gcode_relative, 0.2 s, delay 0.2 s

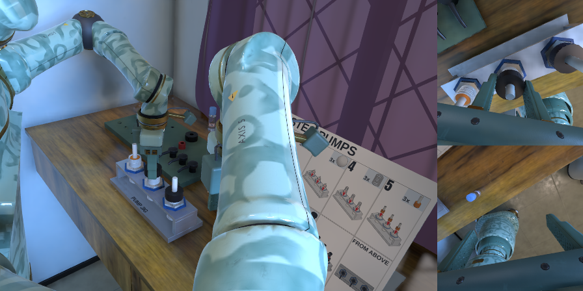R 441 -233 283, 0 0 -100, 0 -100 0, 110. L 440 185 109, 0 0 -100, -33 -94 0, 41. Base. Camera 259 -546 614, 37 78 -50, 92 -39 8

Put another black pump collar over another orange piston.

T2 G91 G1 X0.0 Y0.0 Z0.0 A0.0 B0.0 C0.0 S54.9
